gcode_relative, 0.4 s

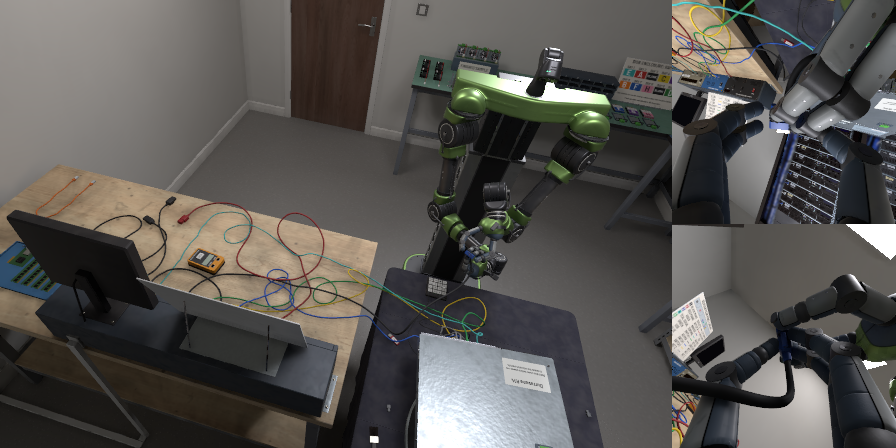R 521 -104 1095, 35 -50 79, -67 45 59, 7, tips 0 -12 144, 12 12 147, -12 13 146. L 522 -108 1113, 68 -46 -57, 40 88 -24, 45, tips 0 32 145, 12 -30 146, -12 -30 146. Base. Camera 1522 -438 2107, -70 -11 -70, -24 97 8

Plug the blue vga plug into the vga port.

T1 G91 G1 X0.0 Y0.0 Z0.0 A0.0 B0.0 C0.0 S0.0
T2 G91 G1 X-10.6 Y7.2 Z14.5 A0.0 B0.0 C0.0 S45.4
